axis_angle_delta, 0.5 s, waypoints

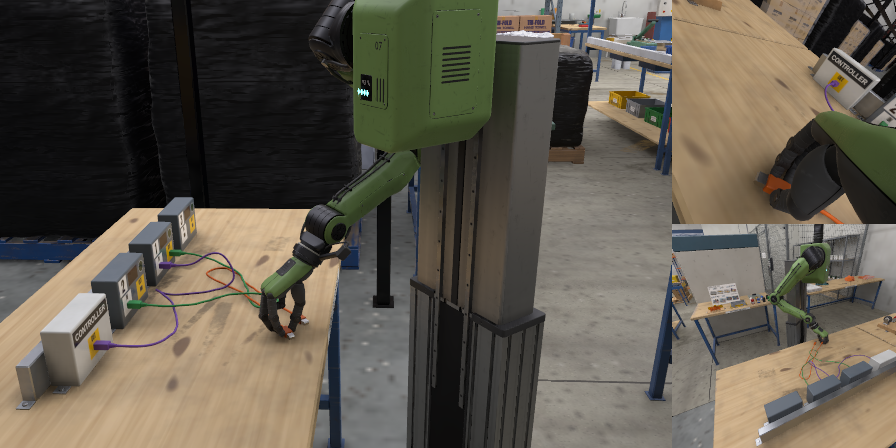R 201 -200 16, 4 8 -100, 99 -11 4, 10, tips 14 33 124, 24 57 126, 6 59 125, -10 40 62. Base. Camera 700 799 645, -50 -80 -35, -84 54 -2

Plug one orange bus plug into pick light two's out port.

position: 0.9 -1.5 3.3; rotation: 0.31 0.68 -0.66 2.1; gripper: 0.0; thumb: 0.3 2.7 -1.1; index: -0.3 -1.5 -0.6; middle: -0.1 -1.2 -0.6; ring: 0.0 0.0 -0.4
base: 0.0 0.0 0.0
